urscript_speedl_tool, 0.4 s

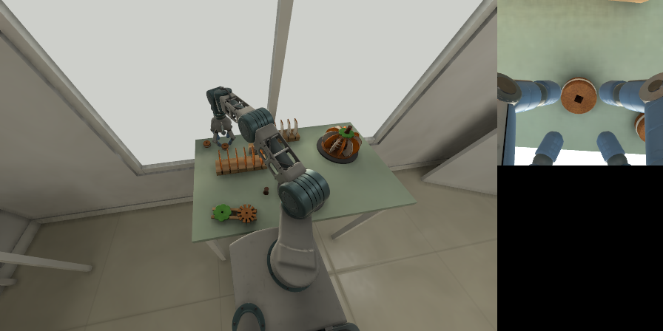R -140 659 678, 0 100 0, -86 0 51, 58, tips 0 -38 158, 38 0 157, 0 38 157, -39 0 157. Base. Camera 725, 0 80 60, 100 0 0

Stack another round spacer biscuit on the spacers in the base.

speedl(in_tool([0.002, -0.006, 0.056, 0.00, 0.00, 0.00]), a=5)
rq_move(172)
set_thumb([0.000, 0.014, 0.001])
set_index([-0.012, 0.000, 0.001])
set_middle([0.000, -0.015, 0.001])
set_ring([0.015, 0.000, 0.000])
set_base([0.000, 0.000, 0.000])
